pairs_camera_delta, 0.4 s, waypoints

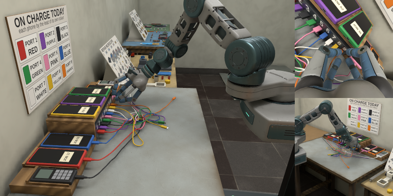R -131 -9 1099, -76 62 21, -6 -38 92, 23, tips 0 -21 157, 22 0 157, 0 21 157, -24 0 158. Base. Camera 530, 0 -91 -42

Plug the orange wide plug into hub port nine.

position x=+13 y=-12 z=-6 rotation rx=+0.0 ry=+0.0 rz=+0.0 grip=-1 thumb thumb_x=+0 thumb_y=+0 thumb_z=+0 index index_x=+0 index_y=+0 index_z=+1 middle middle_x=+0 middle_y=-1 middle_z=+0 ring ring_x=+2 ring_y=+0 ring_z=+0 | base forward=+0 left=+0 turn_left=+0.0
